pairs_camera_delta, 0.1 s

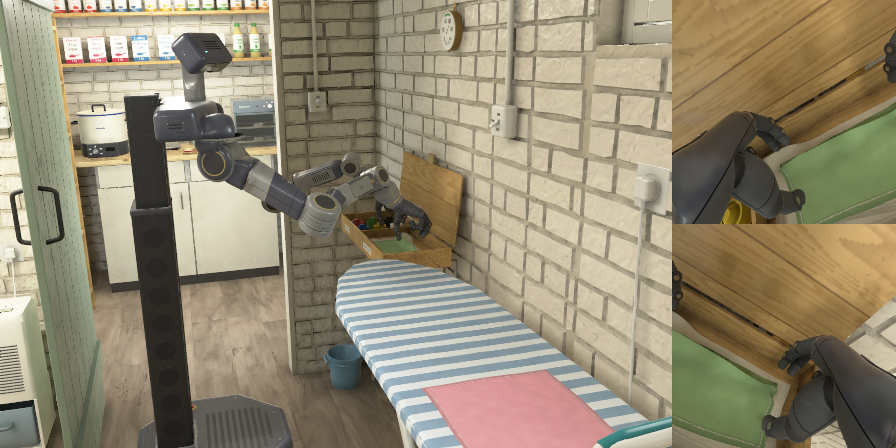R 233 33 2002, 6 91 41, 97 -15 18, 59, tips 15 9 124, 24 83 125, 6 83 125, -10 40 66, -21 39 59. L 190 -11 2177, 12 98 14, -97 15 -21, 57, tips 15 -11 124, 24 -83 125, 6 -84 125, -10 -40 66, -21 -39 59. Base. Camera 651, -3 -96 -26

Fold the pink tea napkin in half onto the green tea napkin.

R: position x=-17 y=-6 z=-31 rotation rx=-0.3 ry=-0.1 rz=+0.5 grip=-1 thumb thumb_x=+0 thumb_y=+1 thumb_z=+0 index index_x=+0 index_y=+0 index_z=+0 middle middle_x=+0 middle_y=+0 middle_z=+0 ring ring_x=+0 ring_y=+0 ring_z=+0 little little_x=+0 little_y=+0 little_z=+0 | L: position x=-19 y=-7 z=-24 rotation rx=+0.1 ry=-0.1 rz=+0.5 grip=+1 thumb thumb_x=+0 thumb_y=+0 thumb_z=+0 index index_x=+0 index_y=+0 index_z=+0 middle middle_x=+0 middle_y=+0 middle_z=+0 ring ring_x=+0 ring_y=+0 ring_z=-1 little little_x=+0 little_y=+0 little_z=-1 | base forward=+0 left=+0 turn_left=+0.0
